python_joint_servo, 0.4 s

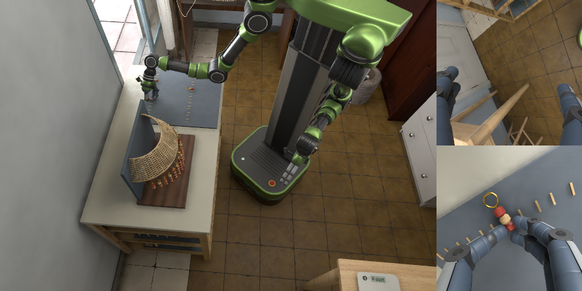R joints 51 20 82 37 -85 116, 472 -594 30, 0 1 -100, -96 -28 -1, 5, tips 0 -11 145, 12 13 147, -12 8 145. L joints 8 -34 134 0 -108 0, 300 252 22, 52 7 -85, -84 -11 -53, 126, tips 0 75 145, 12 -74 147, -12 -74 146. Torso joints 595. Base. Camera 974 427 1340, -36 -35 -86, -70 71 0
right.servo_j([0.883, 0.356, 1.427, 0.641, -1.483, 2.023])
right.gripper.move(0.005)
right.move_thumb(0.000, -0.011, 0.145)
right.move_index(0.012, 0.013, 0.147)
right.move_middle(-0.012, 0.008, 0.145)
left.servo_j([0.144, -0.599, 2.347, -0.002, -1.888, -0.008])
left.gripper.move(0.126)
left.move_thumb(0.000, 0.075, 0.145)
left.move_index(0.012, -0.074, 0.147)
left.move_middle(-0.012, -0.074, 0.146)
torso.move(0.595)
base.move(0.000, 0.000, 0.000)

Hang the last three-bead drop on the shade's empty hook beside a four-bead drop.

right.servo_j([0.883, 0.362, 1.446, 0.640, -1.502, 2.038])
right.gripper.move(0.000)
right.move_thumb(0.000, -0.008, 0.144)
right.move_index(0.012, 0.008, 0.145)
right.move_middle(-0.012, 0.008, 0.146)
